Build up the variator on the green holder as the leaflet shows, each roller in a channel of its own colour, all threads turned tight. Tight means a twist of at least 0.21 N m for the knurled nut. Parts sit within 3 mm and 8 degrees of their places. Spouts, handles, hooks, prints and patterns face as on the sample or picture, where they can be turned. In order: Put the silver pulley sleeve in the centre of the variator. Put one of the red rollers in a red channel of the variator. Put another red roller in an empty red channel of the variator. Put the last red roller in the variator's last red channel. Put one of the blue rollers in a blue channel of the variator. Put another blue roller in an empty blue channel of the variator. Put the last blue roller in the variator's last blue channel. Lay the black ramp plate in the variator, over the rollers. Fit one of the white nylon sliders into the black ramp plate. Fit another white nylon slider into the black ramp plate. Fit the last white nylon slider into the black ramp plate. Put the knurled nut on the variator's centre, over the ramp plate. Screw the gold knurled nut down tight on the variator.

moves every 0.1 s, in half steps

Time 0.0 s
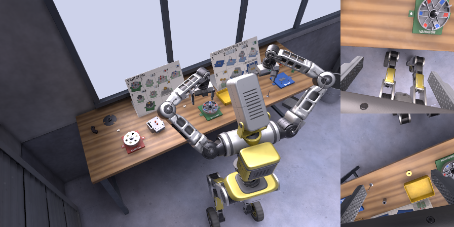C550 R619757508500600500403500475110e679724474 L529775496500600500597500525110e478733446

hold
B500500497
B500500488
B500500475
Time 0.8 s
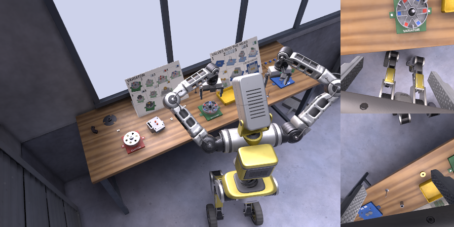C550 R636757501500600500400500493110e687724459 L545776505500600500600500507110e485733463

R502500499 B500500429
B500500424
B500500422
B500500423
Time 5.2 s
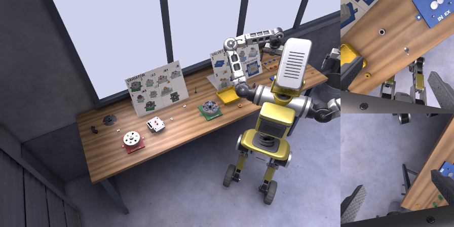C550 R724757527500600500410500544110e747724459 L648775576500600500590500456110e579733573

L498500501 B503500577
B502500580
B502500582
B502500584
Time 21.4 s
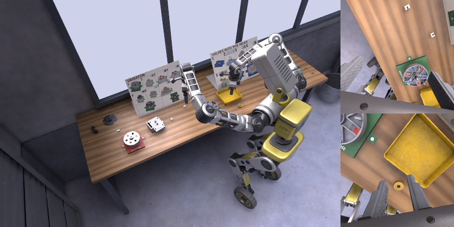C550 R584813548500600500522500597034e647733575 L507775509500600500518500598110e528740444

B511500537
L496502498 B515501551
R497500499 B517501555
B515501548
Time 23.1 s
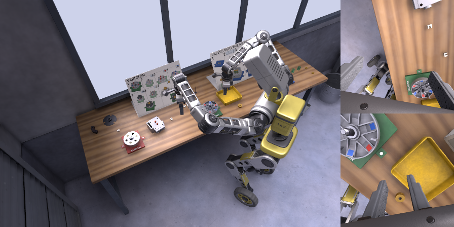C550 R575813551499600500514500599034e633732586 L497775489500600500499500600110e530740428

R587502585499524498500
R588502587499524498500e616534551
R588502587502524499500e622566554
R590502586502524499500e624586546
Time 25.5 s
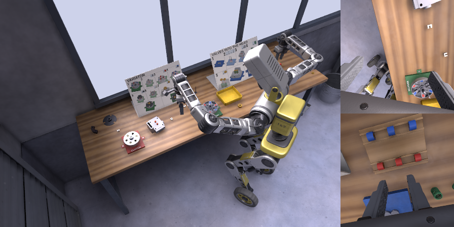C550 R694822637500600500592500540034e723777572 L497775489500600500499500600110e530740428

R505558504
R498546501
R500528500
R500512500
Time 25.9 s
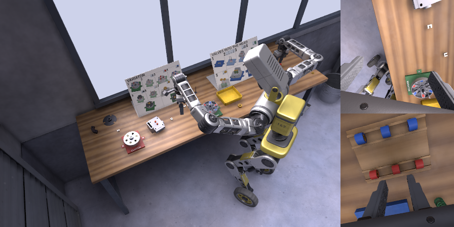C550 R694832638500600500592500540034e723777572 L497775489500600500499500600110e530740428

hold
hold
hold
R499510503500498500500
R499520505500496500500
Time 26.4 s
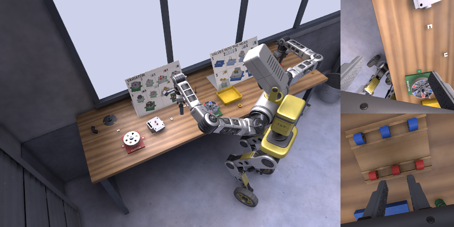C550 R694833638500600500592500540034e723777572 L497775489500600500499500600110e530740428

R497528507500496500500
R498528504500496500500
R498522501
R500514500
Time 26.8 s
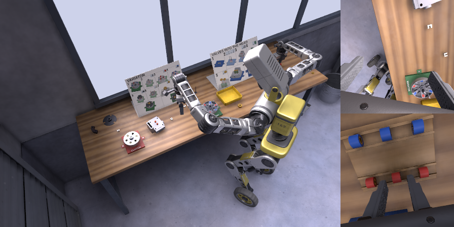C550 R694839639500600500591500543034e723777573 L497775489500600500499500600110e530740428

R500508500
hold
hold
R500500500500500500467
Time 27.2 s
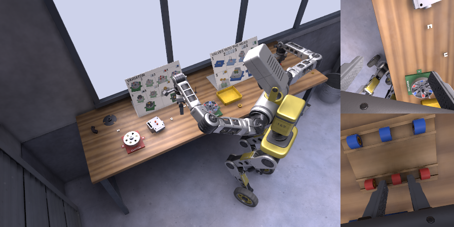C550 R694840639500600500591500543034e722777573 L497775489500600500499500600110e530740428

hold
hold
hold
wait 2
R500486500
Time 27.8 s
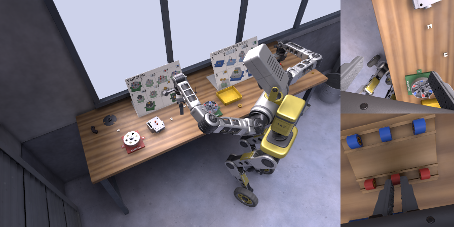C550 R694840639500600500591500543013e722777573 L497775489500600500499500600110e530740428

R500468500e500506500
R500440500e499504503
R499420498e499498503
R490416492499496498500e498496504
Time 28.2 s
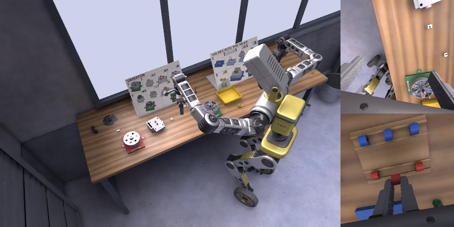C550 R694828639500600500590500543013e723777573 L497775489500600500499500600110e530740428

R475424482499492498500
R448448468498484501500
R424470453498478501500
R405488441500472500500
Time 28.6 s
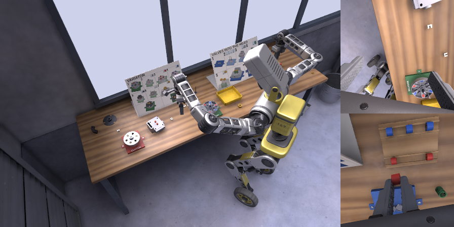C550 R683816632500600500585500552013e722776574 L497775489500600500499500600110e530740428

R396496433500468500500e489504513
R392500430498466501500e482504525
R392502430498468501500e473502533
R392502430498468501500
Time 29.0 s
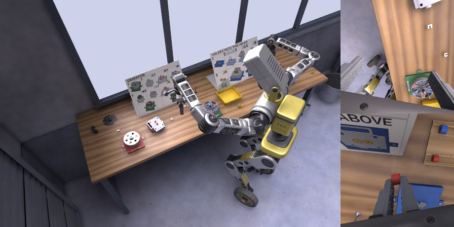C550 R661816618501600500570499571013e719776579 L497775489500600500499500600110e530740428

R392500430498466501500
R392500430498466501500
R392500430498468501500
R392500430498468501500
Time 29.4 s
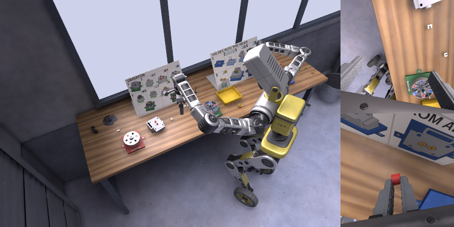C550 R637815603501600500551500586013e706774591 L497775489500600500499500600110e530740428

R394500426498466501500
R396502425500466500500
R398500424501468502500e383490546
R398500422499468503500e376486536
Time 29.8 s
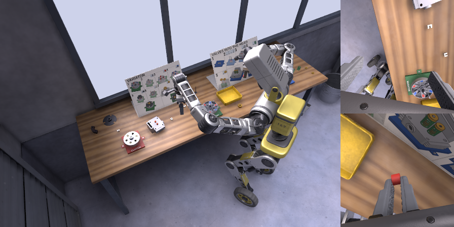C550 R617816589501600500530499595013e683773603 L497775489500600500499500600110e530740428

R400500420498466501500e370488525
R402500417498466501500e367488513
R404500416500468500500
R404500416501468502500
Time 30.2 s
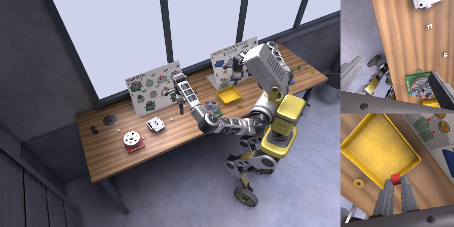C550 R593816570501600500503500600013e654770606 L497775489500600500499500600110e530740428

R402500417499466503500
R402500417498466501500
R404500416498468501500
R406500415501468502500
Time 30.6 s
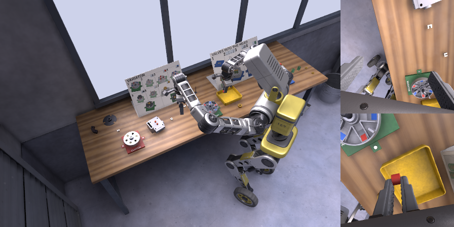C550 R572816551501600500479500598013e626769598 L497775489500600500499500600110e530740428

R410500421501468502500
R426504437498474501500
R447508455498482501500
R471512476499490503500
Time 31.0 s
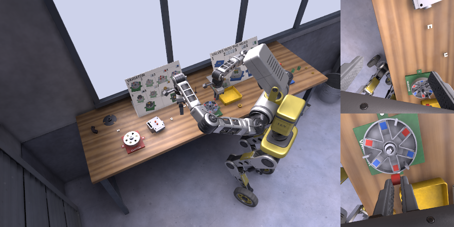C550 R556817537501600500461500592013e609769586 L497775489500600500499500600110e530740428

R488514491
R497512499
R498508501
hold
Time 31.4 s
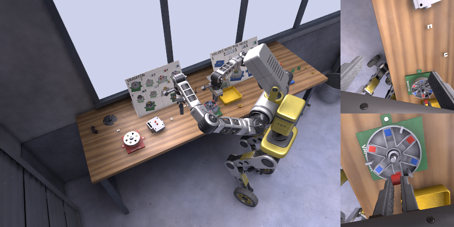C550 R555819536500600500459500591013e608771585 L497775489500600500499500600110e530740428

hold
hold
R497506499
R495514499500498500500
R496520498
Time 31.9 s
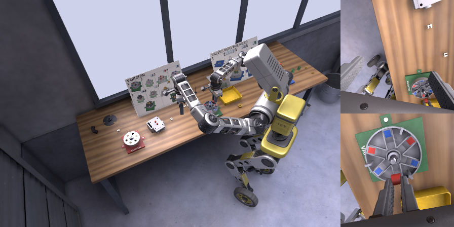C550 R554821536500600500459500591013e607771584 L497775489500600500499500600110e530740428

R497524499
R500524500
R501524502
R501524502
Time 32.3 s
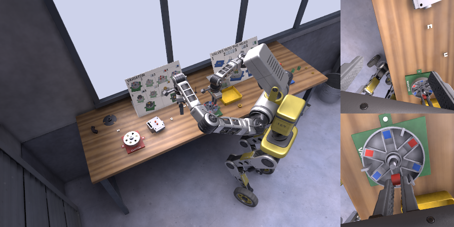C550 R554825536500600500458500591013e607774584 L497775489500600500499500600110e530740428

R500524500
R500524500
R500522500
R500516500
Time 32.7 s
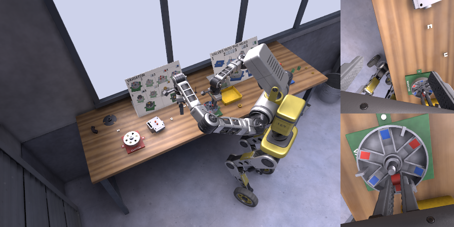C550 R554831536500600500458500591013e607777584 L497775489500600500499500600110e530740428

R500510500
hold
hold
hold
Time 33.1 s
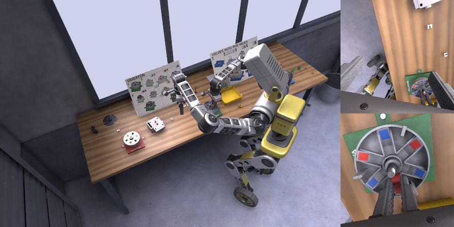C550 R554832536500600500458500591013e607777584 L497775489500600500499500600110e530740428

R500500500500500500510
R500498500500500500505
R498490504
R498476501
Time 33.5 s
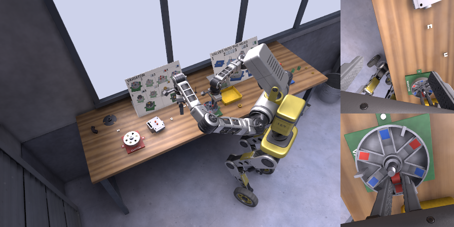C550 R554831536500600500458500591018e607777584 L497775489500600500499500600110e530740428

R500454500e499468498 Le501500502
R501438502
R514438512502504499500
R530448526501510497503
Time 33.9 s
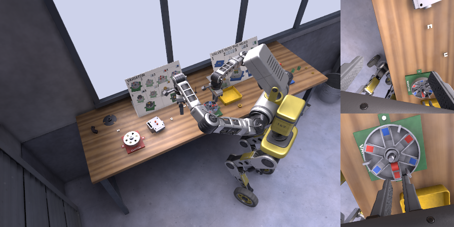C550 R556818538500600500460500592018e608770585 L497775489500600500499500600110e530740428

R556468550499520498500
R580486570500526500503
R594496581500530500500
R595500583500532500503
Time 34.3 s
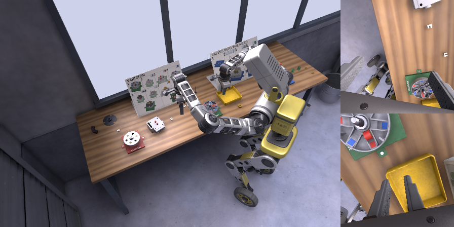C550 R573815553500600500479500598027e625768597 L497775489500600500499500600110e530740428

R596502584499532498500
R598502583499532498503
R599500585502532499500
R599500585502532499500
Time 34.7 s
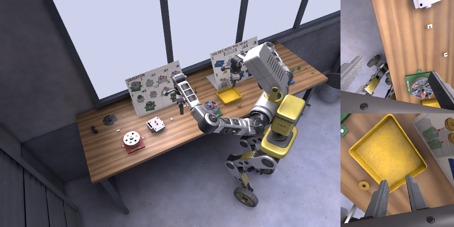C550 R594815571500600500503500600030e652770606 L497775489500600500499500600110e530740428

R598502583499532498500
R598502583499532498503
R600500580501530497500
R603500577502530499500
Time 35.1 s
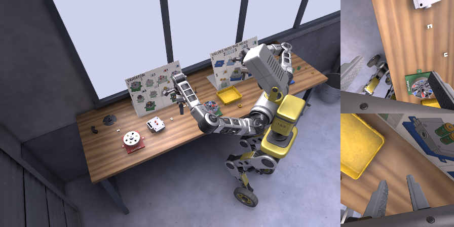C550 R613815586500600500524500597033e682773603 L497775489500600500499500600110e530740428

R602500576500532500500
R603500573500532500500
R607500571501532497500
R608500570501532497500e583508440
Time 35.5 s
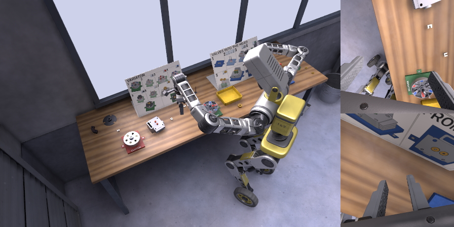C550 R639815603500600499549500587033e706774591 L497775489500600500499500600110e530740428

R608500570502532499500e570512438
R609500567500532500500e558512441 Le500502500
R609500567500532500500e547508446
R609500567502532499500e533502459
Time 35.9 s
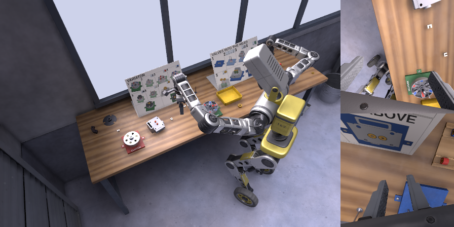C550 R662815618499600499568501573033e719776578 L497775489500600500499500600110e530740428

R609500567501530497500e526502466
R609500567501530497500e519488474
R607500568502532499500
R606502566502532499500
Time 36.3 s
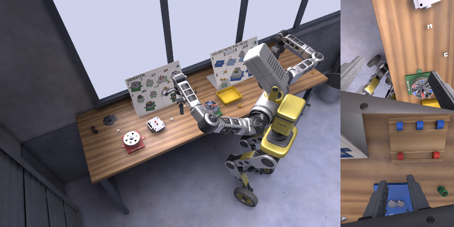C550 R686815632500600499583501555033e723775572 L497775489500600500499500600110e530739427

R597506563502530499500
R585514556502526499500
R561530542502518499500
R538546528502512499500e495508508
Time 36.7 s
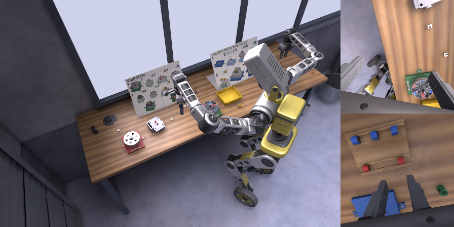C550 R702819641500600499591501541033e723773573 L497775489500600500499500600110e530740427

R517558516e499512505
R503560505
R498546501
R500530500
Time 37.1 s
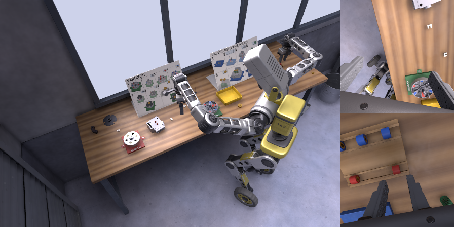C550 R704831643500600500592500539033e722775573 L497775489500600500499500600110e530740428

R500516500
hold
hold
hold
R498508501
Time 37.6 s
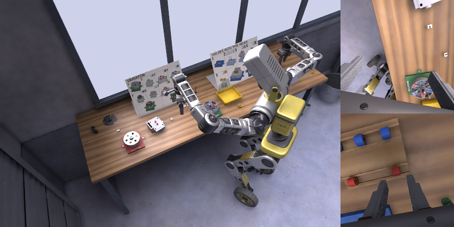C550 R704833643500600500592500539033e722775573 L497775489500600500499500600110e530740428

R498518501
R499526503
R499528503500498500500
R500524500
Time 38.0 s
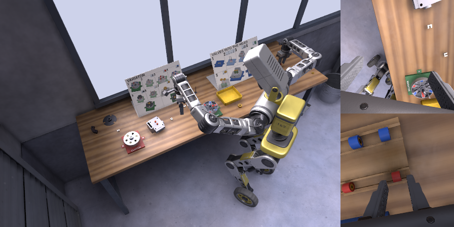C550 R704838644500600500592500540033e722775574 L497775489500600500499500600110e530740428

R500514500
R500506500
hold
hold
R500500500500500500467
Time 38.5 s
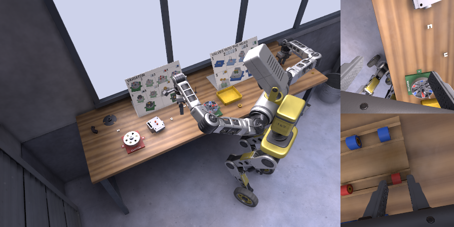C550 R704840644500600500592500540033e722775574 L497775489500600500499500600110e530740428

hold
hold
hold
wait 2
R500486500
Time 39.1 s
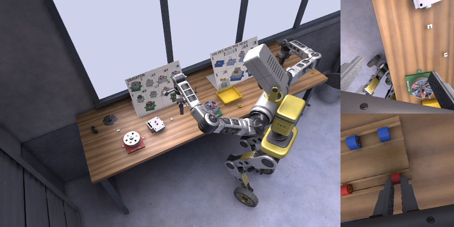C550 R704840644500600500592500540013e722775574 L497775489500600500499500600110e530740428

R500470500
R500444500e502500496
R499422498e503502501
R490416495
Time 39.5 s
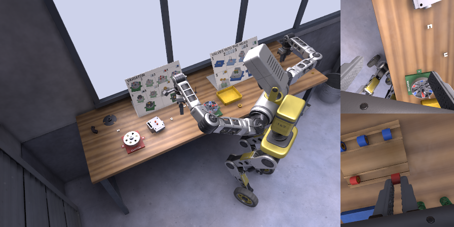C550 R704828643500600500592500540013e722775574 L497775489500600500499500600110e530740428

R476424484500502500500
R451446469499506498500
R425468454497508499500
R406486442498508501500e504504495
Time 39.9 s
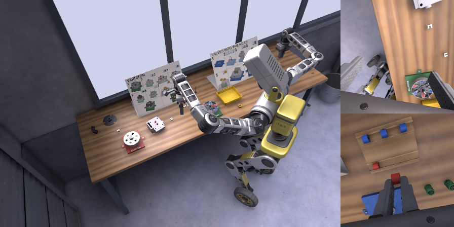C550 R694816637501600500593499537013e723774573 L497775489500600500499500600110e530740428

R398498436498508501500e502508499
R392502435500508500500e495504508
R389502434500510500500e488500519
R390500431499510503500e479500527
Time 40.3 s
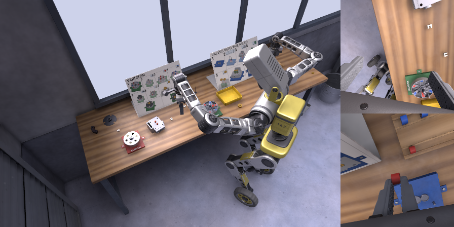C550 R671815624501600500595499531013e722774574 L497775489500600500499500600110e530740428

R390500431499510503500e471500537
R388502432498510501500e461500547
R389502434498508501500
R391500433498508501500
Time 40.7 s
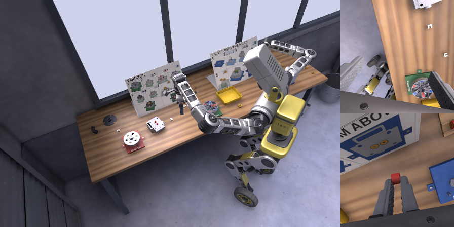C550 R650816611501600500597499525013e713774584 L497775489500600500499500600110e530740428

R393500432498510501500
R393500429498510501500
R395500428500510500500
R397500427501510502500e392496554 Le500498500
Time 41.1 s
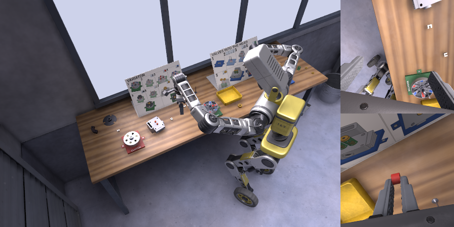C550 R624816594501600500598499518013e695774598 L497775489500600500499500600110e530740428

R399500423499510503500e386492544
R403500421498510501500
R403500418500510500500
R404500416500510500500
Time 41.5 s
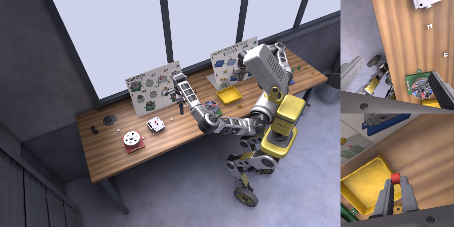C550 R603816577501600500599499510013e667773606 L497775489500600500499500600110e530740428

R406500415499510503500
R407500414499510503500e370490483
R407500414500510500500e369488470
R407500414500510500500e372488456
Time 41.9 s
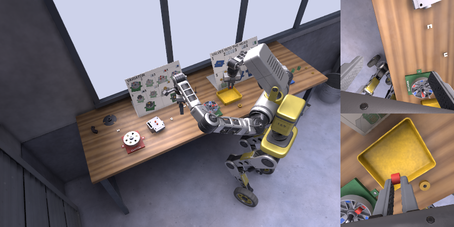C550 R583815559501600500600499503013e638771603 L497775489500600500499500600110e530740428

R406500412498510501500
R406500412499508503500
R407500414501508502500
R410502414501510502500
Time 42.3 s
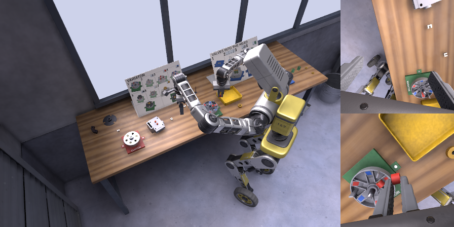C550 R562816540501600500600499496013e613770590 L497775489500600500499500600110e530740428

R416504420498510501500
R431514437498506501500
R449526454499504503500
R471538476
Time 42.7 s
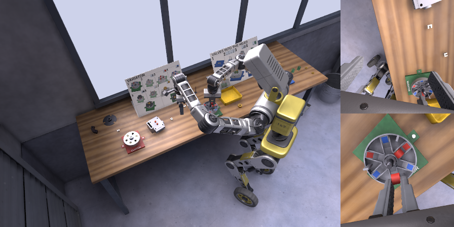C550 R547819526500600500600500491013e600770575 L497775489500600500499500600110e530740428

R489544493
R497536499
R500524500
R500510500
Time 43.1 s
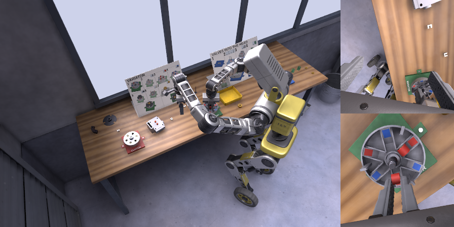C550 R546826525500600500600500490013e599774574 L497775489500600500499500600110e530740428

hold
hold
R501508502
R501518502
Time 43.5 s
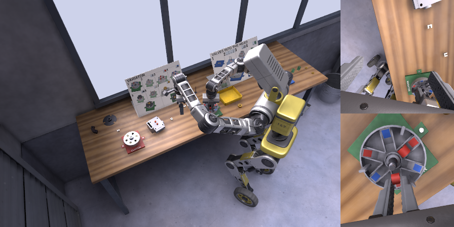C550 R546828525500600500600500490013e599775574 L497775489500600500499500600110e530740428

R503522501
R500520500
R500516500
R500512500
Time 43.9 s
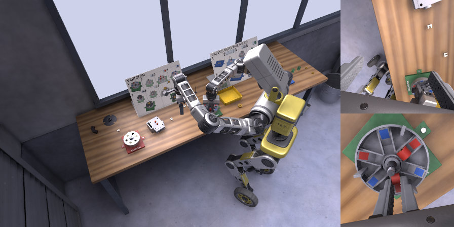C550 R546832525500600500600500490013e599777574 L497775489500600500499500600110e530740428

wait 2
R500500500
hold
R500500500500500500510
R500500500500500500505
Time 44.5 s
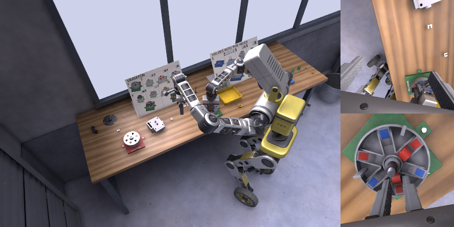C550 R545832525499600500600501490022e599777574 L497775489500600500499500600110e530740428

R502498499
R504490500
R500478500
R500456500
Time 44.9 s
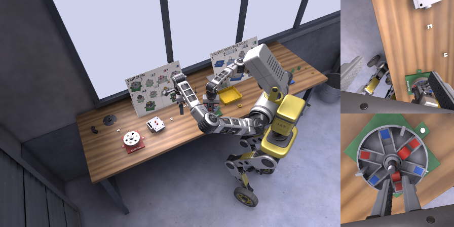C550 R546830525500600500600500490018e599776574 L497775489500600500499500600110e530740428

R503440501
R511438510
R525446525502498499503
R548466548499494498500
